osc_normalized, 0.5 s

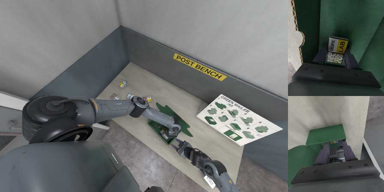R 355 -138 127, -3 50 -87, -100 -5 0, 44. L 370 -51 20, 0 1 -100, 100 5 0, 54. Base. Camera 199 45 942, 26 30 -92, 76 -65 0

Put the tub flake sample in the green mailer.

[0.000, 0.000, 0.000, 0.000, 0.000, 0.000, 0.07, 0.001, 0.000, -0.008, 0.000, 0.000, 0.000, -0.41, 0.000, 0.000, 0.000]
